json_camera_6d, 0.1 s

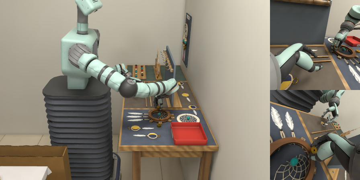R 143 106 1572, 0 91 41, -45 -37 81, 23, tips 12 21 104, 21 57 106, 5 57 106. L 29 8 1687, 18 91 -37, -97 10 -21, 15, tips 13 -20 104, 13 -58 105, 5 -36 62. Base. Camera 798, 0 -91 -42
{"right": {"position": [0.143, 0.106, 1.572], "rotation": [-0.894, 0.182, -0.408, -0.447, -0.370, 0.815], "gripper": 0.023, "thumb": [0.012, 0.021, 0.104], "index": [0.021, 0.057, 0.106], "middle": [0.005, 0.057, 0.106]}, "left": {"position": [0.029, 0.008, 1.687], "rotation": [0.158, -0.399, -0.903, -0.971, 0.102, -0.215], "gripper": 0.015, "thumb": [0.013, -0.020, 0.104], "index": [0.013, -0.058, 0.105], "middle": [0.005, -0.036, 0.062]}, "base": [0.000, 0.000, 0.000]}

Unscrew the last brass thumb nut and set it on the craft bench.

{"right": {"position": [0.144, 0.106, 1.572], "rotation": [-0.999, -0.016, 0.040, 0.043, -0.418, 0.907], "gripper": 0.031, "thumb": [0.013, 0.018, 0.104], "index": [0.021, 0.061, 0.106], "middle": [0.005, 0.062, 0.105]}, "left": {"position": [0.029, 0.008, 1.687], "rotation": [0.157, -0.399, -0.903, -0.971, 0.103, -0.215], "gripper": 0.015, "thumb": [0.013, -0.020, 0.104], "index": [0.013, -0.059, 0.105], "middle": [0.005, -0.036, 0.062]}, "base": [0.000, 0.000, 0.000]}
